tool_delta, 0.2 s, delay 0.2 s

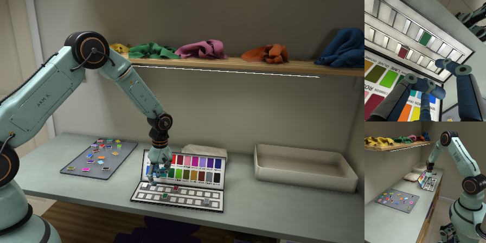R -73 597 914, 0 100 1, -99 0 16, 46, tips 0 28 102, 28 16 147, -28 16 147. Base. Camera 1476, 1 36 93, 100 -2 0

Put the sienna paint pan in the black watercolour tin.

R496596499499501505499t500500500i500500500m500500500 B500500500
